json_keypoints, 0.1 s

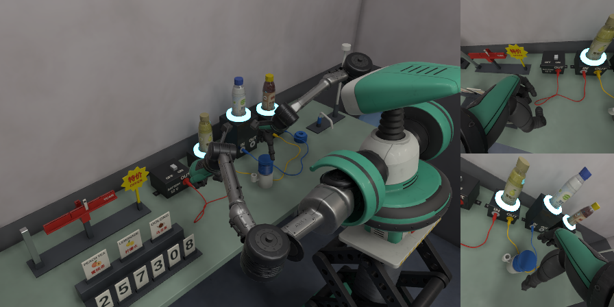R 461 48 172, 1 0 -100, 92 -38 0, 96, tips 15 -12 123, 21 105 125, 4 105 125, -12 103 122, -28 101 104. L 443 328 193, 6 -41 -91, -87 -47 16, 14, tips 17 -26 106, 17 -68 108, 7 -44 74, -10 -40 66, -22 -40 59. Base. Camera -330 953 1012, 60 -55 -58, -68 -73 -1
{"right": {"points": [459.9, 47.3, 292.0, 406.9, 69.7, 171.8, 514.1, 25.4, 172.3], "thumb": [15.2, -11.7, 123.2], "index": [21.2, 104.7, 124.6], "middle": [3.7, 104.5, 125.2], "ring": [-12.5, 102.9, 122.2], "little": [-27.8, 101.3, 104.0]}, "left": {"points": [436.4, 376.7, 302.2, 428.3, 320.0, 195.4, 458.1, 336.2, 190.0], "thumb": [17.1, -26.3, 106.3], "index": [17.1, -67.6, 107.9], "middle": [6.6, -43.6, 73.8], "ring": [-9.6, -40.4, 66.1], "little": [-21.7, -39.5, 59.0]}, "base": [0.0, 0.0, 0.000]}

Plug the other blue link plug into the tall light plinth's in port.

{"right": {"points": [460.9, 48.2, 281.7, 409.6, 69.9, 161.4, 513.5, 26.9, 161.9], "thumb": [15.2, -7.7, 124.2], "index": [21.2, 99.6, 125.6], "middle": [3.7, 98.7, 125.2], "ring": [-12.4, 99.1, 121.6], "little": [-27.8, 98.7, 105.5]}, "left": {"points": [436.3, 376.7, 302.2, 428.1, 319.8, 195.4, 458.3, 336.3, 190.0], "thumb": [16.9, -26.0, 106.1], "index": [17.0, -68.3, 107.5], "middle": [6.6, -43.6, 73.9], "ring": [-9.6, -40.5, 65.7], "little": [-21.3, -39.5, 58.3]}}
